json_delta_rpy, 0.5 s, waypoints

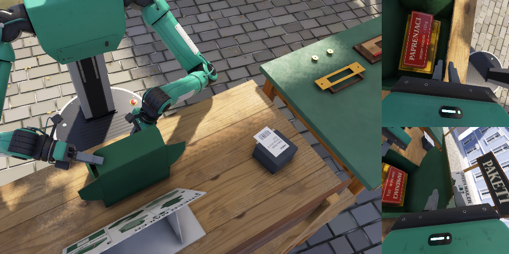R 663 -115 1029, 50 82 -27, 43 4 90, 37. L 530 23 854, 3 -52 -86, -100 -7 1, 15. Camera 1195 -130 1935, -49 29 -83, 44 90 5

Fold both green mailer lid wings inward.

{"right": {"position": {"x": -10.4, "y": -47.7, "z": 23.7}, "rotation": {"roll": 0.9, "pitch": 19.5, "yaw": -3.7}, "grip": 0.43}, "left": {"position": {"x": 1.0, "y": 3.3, "z": 23.2}, "rotation": {"roll": -0.4, "pitch": 0.0, "yaw": 0.5}, "grip": 0.31}}
